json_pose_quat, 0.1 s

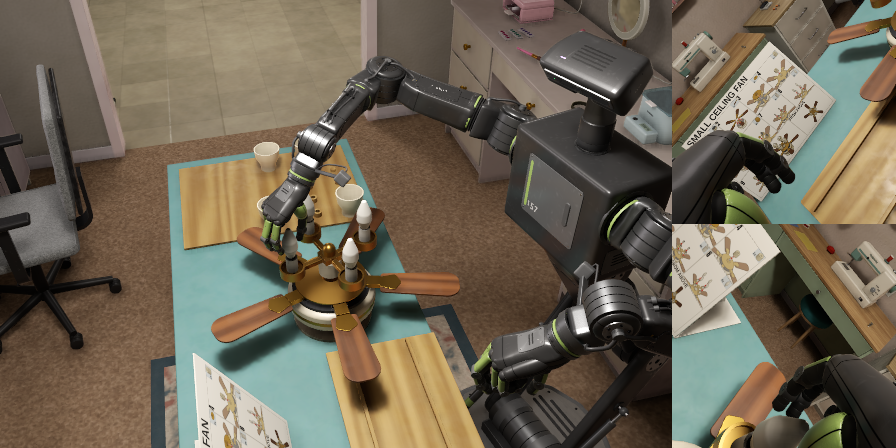R 580 -226 275, 0 -1 -100, 96 28 0, 41, tips 15 19 124, 23 75 125, 6 75 125, -10 40 66, -21 39 59. L 433 346 368, 0 -1 -100, -82 57 0, 48, tips 15 -15 124, 24 -78 125, 6 -79 126, -9 -40 66, -22 -39 60. Base. Camera 916 843 1220, -30 -72 -63, -91 41 -4
{"right": {"position": [0.580, -0.226, 0.275], "rotation": [0.002, 0.599, 0.800, -0.003], "gripper": 0.041, "thumb": [0.015, 0.019, 0.124], "index": [0.023, 0.075, 0.125], "middle": [0.006, 0.075, 0.125], "ring": [-0.010, 0.040, 0.066], "little": [-0.021, 0.039, 0.059]}, "left": {"position": [0.433, 0.346, 0.368], "rotation": [0.001, 0.464, -0.886, 0.003], "gripper": 0.048, "thumb": [0.015, -0.015, 0.124], "index": [0.024, -0.078, 0.125], "middle": [0.006, -0.079, 0.126], "ring": [-0.009, -0.040, 0.066], "little": [-0.022, -0.039, 0.060]}, "base": [0.000, 0.000, 0.000]}

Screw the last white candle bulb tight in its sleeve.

{"right": {"position": [0.580, -0.225, 0.275], "rotation": [-0.001, 0.448, 0.894, -0.001], "gripper": 0.042, "thumb": [0.015, 0.018, 0.124], "middle": [0.006, 0.076, 0.125], "ring": [-0.010, 0.040, 0.065], "little": [-0.021, 0.039, 0.060]}, "left": {"gripper": 0.049, "thumb": [0.015, -0.014, 0.124], "little": [-0.021, -0.039, 0.059]}}
